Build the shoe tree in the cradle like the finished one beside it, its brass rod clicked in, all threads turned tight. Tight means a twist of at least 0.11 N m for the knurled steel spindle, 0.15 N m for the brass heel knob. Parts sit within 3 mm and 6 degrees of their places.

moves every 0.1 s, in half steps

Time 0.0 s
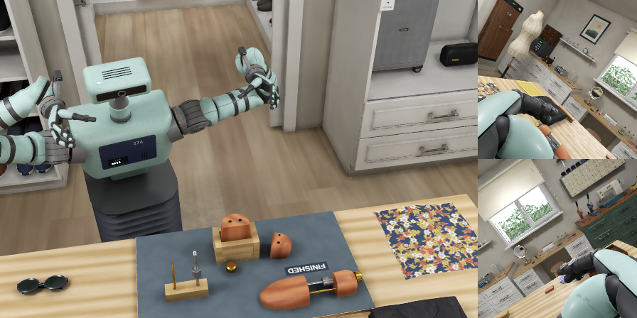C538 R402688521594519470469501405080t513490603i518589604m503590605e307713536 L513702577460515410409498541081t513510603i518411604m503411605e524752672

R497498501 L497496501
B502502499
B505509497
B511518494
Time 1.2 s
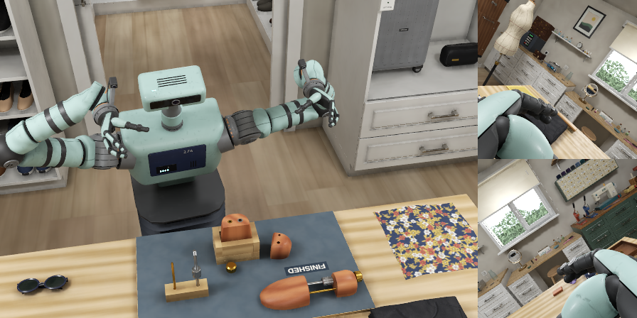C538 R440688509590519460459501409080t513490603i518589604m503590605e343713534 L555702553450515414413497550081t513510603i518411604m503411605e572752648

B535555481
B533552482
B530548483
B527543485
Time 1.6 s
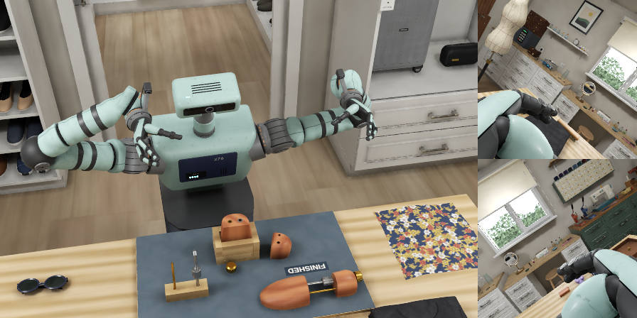C538 R458688502588519456455501411080t513490603i518589604m503590605e365713531 L575702541446515417416497554081t513510603i518411604m503411605e600752633

B523536487
B518529490
B513522493
B508513496
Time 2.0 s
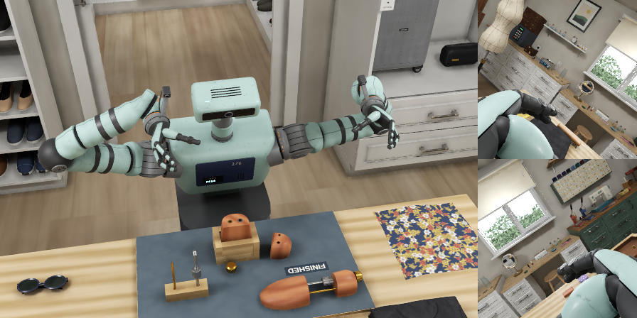C538 R470688497586519453452501412080t513490603i518589604m503590605e377713530 L588702531443515419418497557081t513510603i518411604m503411605e616752623

hold
hold
hold
hold
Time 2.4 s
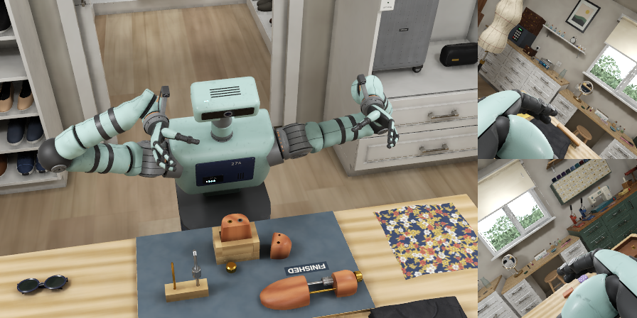C538 R468688497586518453452501412080t513490603i518589604m503590605e378713529 L587702531443515419418498557081t513510603i518411604m503411605e617752622

hold
R502496500 L502498500
R497490504 L497490504
R495482507e500488502 L495482507e499484504
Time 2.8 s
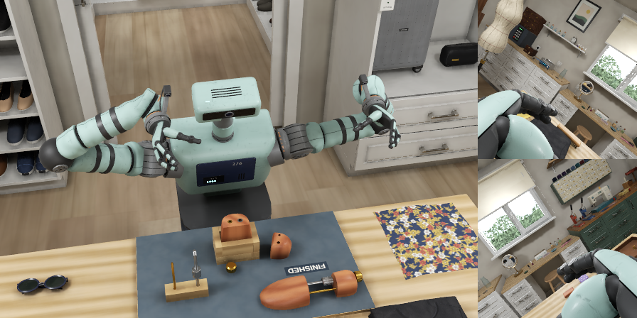C538 R469687497586519453452501412080t513490603i518589604m503590605e378713529 L588701531443515419418497557081t513510603i518411604m503411605e617752622

R495474507498500500500e497478506 L495474507498500500500e498474510
R497468507e496470511 L497466507e497464514
R499464506e498466512 L499462506e498458512
R497456504e500462508 L499456504e501454506
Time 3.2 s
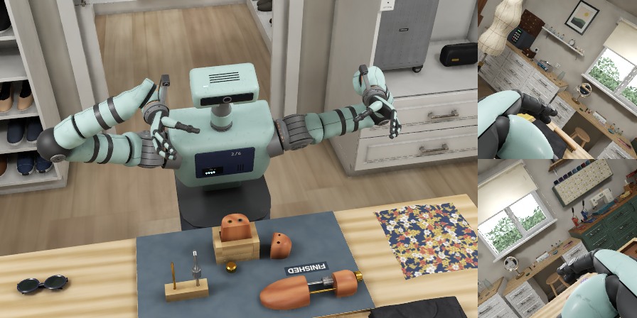C538 R469680499586518453452501412080t513490603i518589604m503590605e378706531 L588693532443514419418498557081t513510603i518411604m503411605e616744624

R498450502e500456510 L498450502e501446506
R498452502e500454512 L498450502e498444510
R497456504e498458512 L497454504e498448512
R498458502e498460512 L497458504e498452510
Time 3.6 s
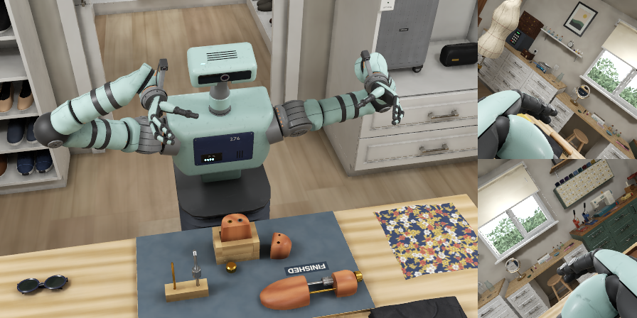C538 R469669499586518453452501412080t513490603i518589604m503590605e378696534 L588683533443514419418498557081t513510603i518411604m503411605e616732626

R498462502e498462512 L498462502e498456510
R498464502e498464510 L498462500e498456508
R498462502e498464508 L500462500e498458508
R500462502e498462510 L500462502e498458510
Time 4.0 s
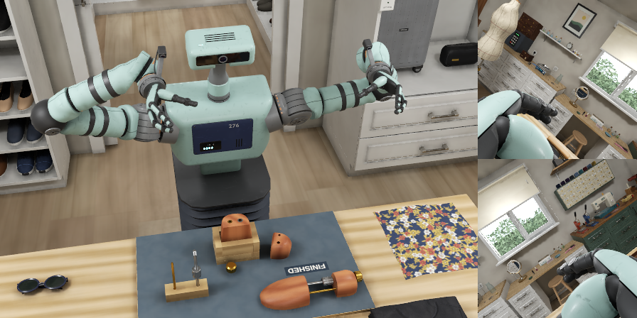C538 R469661499586518453452501412080t513490603i518589604m503590605e377688536 L588675532443514419418498557081t513510603i518411604m503411605e616722628

R500464502e498464510 L497462504e498458510
R498466502e498468508 L497464504e498462508
R498464502e499468506 L498464502e499462506
R498466502e499468506 L498466500e499462506
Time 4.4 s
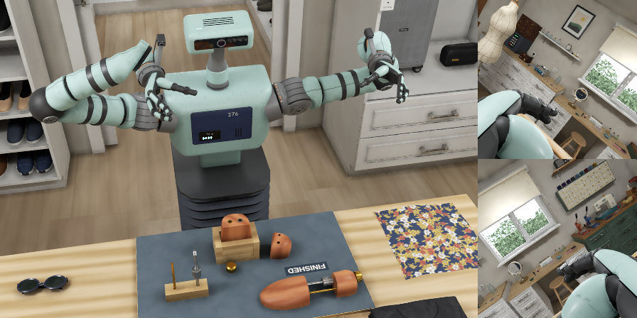C538 R469653499586518453452501412080t513490603i518589604m503590605e377680538 L588667532443515419418498557081t513510603i518411604m503411605e616713630

R498466502e498466508 L498464502e499462506
R498466502e499466506 L498464502e499462506
R498460502e499464506 L498460502e499456506
R498460502e501462506 L498458502e499454506
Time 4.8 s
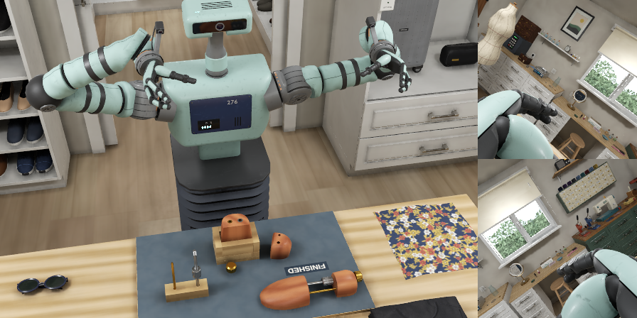C538 R469645498586518453452501412080t513490603i518589604m503590605e377672540 L588659532443514419418498557081t513510603i518411604m503411605e615704631

R498462502e499462506 L498460502e499456506
R498458500e499460506 L498458502e499454506
R498458500e499460506 L498458502e498454508
R498460500e499460506 L500458502e499456506
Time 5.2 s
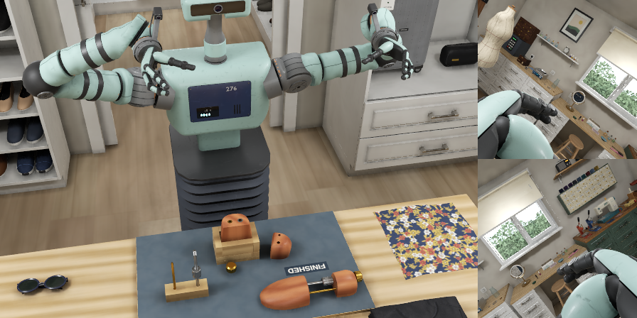C538 R469637498586518453452501412080t513490603i518589604m503590605e377663541 L588651532443515419418498557081t513510603i518411604m503411605e615694632

R498456502e501458506 L500458500e499454504
R498456502e501460504 L498456502e499454504
R498458502e501462504 L498456502e500456502
R498460502e499462504 L498460502e500458502
